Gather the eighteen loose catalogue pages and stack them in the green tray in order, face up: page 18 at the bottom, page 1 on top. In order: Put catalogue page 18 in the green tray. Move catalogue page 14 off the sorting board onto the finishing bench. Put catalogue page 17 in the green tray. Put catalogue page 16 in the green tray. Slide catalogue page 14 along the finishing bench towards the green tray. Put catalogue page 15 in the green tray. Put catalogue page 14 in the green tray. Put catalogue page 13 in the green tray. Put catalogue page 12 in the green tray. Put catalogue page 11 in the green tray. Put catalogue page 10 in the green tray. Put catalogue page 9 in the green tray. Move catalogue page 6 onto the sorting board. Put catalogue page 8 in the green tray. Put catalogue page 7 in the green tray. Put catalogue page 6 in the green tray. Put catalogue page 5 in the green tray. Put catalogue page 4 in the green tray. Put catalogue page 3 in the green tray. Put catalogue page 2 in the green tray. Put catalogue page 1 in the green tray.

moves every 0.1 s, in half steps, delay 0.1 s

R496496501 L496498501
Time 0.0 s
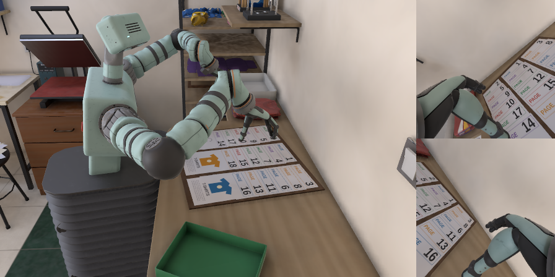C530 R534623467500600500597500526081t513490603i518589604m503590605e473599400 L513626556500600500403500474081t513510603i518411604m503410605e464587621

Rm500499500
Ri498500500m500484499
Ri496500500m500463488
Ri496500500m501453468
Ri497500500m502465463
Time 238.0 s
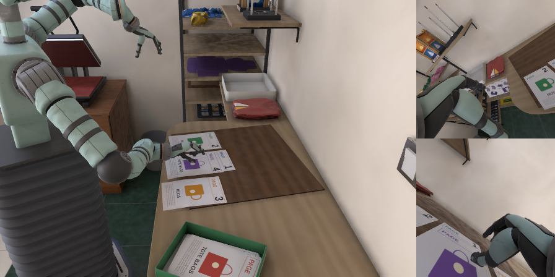C530 R488673517567571523572431501023t512515605i513564605m505537563e434630436 L436593585500600500416500445081t513510603i518411604m503410605e360542621

R496520508
R497512499
R493504498
R477500495
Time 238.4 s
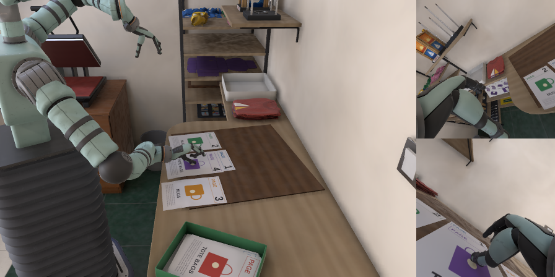C530 R487676519567571525572431502022t513516605i513564605m505537563e433632439 L436593585500600500416500445081t513510603i518411604m503410605e360542621

R459498490
R443498487e484506482
R434494486t500498500
R453482490
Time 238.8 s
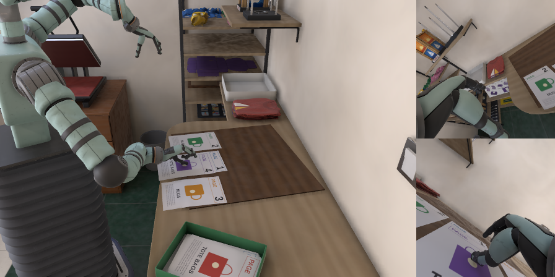C530 R478676516566571525573431502021t513516604i513564605m505537563e430633436 L436593585500600500416500445081t513510603i518411604m503410605e360542621

R473470494
R458478493503506495500
R434492490503512489500
R423496490504514486500
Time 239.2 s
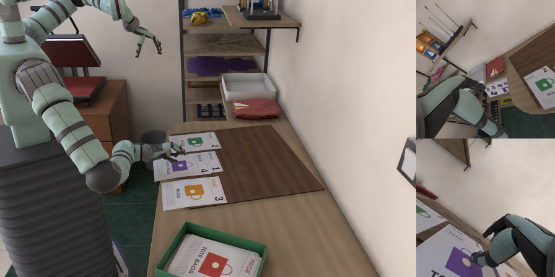C530 R468672514569569523571429499023t513515604i513564605m505537563e426635433 L436593585500600500416500445081t513510603i518411604m503410605e360542621

R418498489504514486500
R418498487504514486500
R422502488504514486500
R436522490
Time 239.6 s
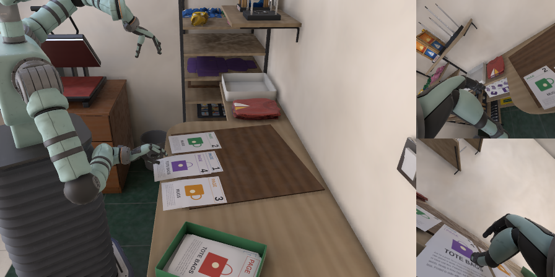C530 R449672511578560517562422489023t513515604i513564605m505537563e405648434 L436593585500600500416500445081t513510603i518411604m503410605e360542621

R451544491e465516508
R477552495e492510513
R506552500e511506520
R534530508500500500500e528500520
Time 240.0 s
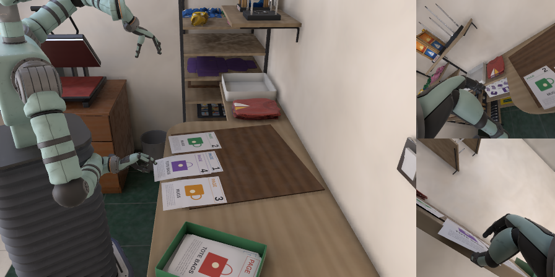C530 R444683510579559516561421488023t513515604i513564605m505537563e402650436 L436593585500600500416500445081t513510603i518411604m503410605e360542621

R548506511e537494517
R532498506
R509496501
hold
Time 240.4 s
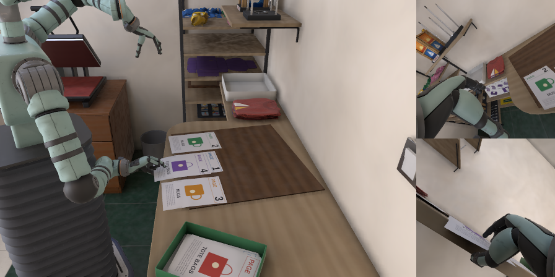C530 R451685512579559516561421488023t513515604i513564605m505537563e406649439 L436593585500600500416500445081t513510603i518411604m503410605e360542621

hold
hold
R500498500
R500496500t500505500i500495500
